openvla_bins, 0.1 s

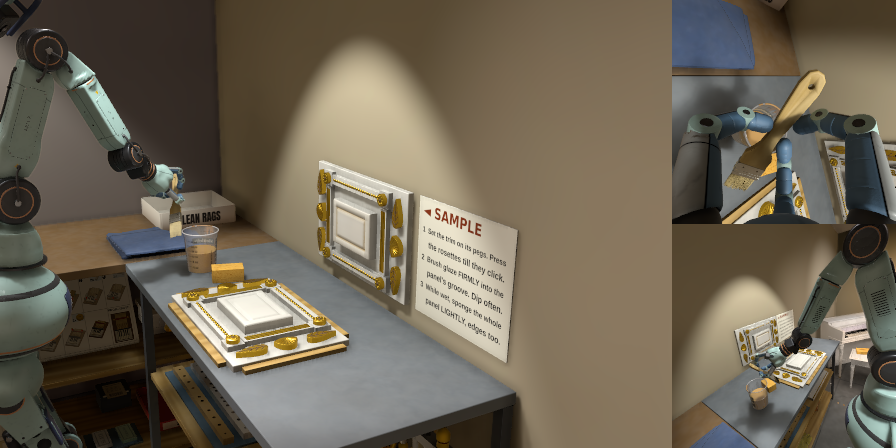R -480 -92 2145, 38 37 85, 92 -25 -31, 23, tips 0 -22 132, 16 10 132, -16 9 132. Base. Camera 755, 1 -96 -27

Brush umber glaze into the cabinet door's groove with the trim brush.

133 114 132 145 116 135 15 128 128 128 128 128 128 128 128 128 128 128 128
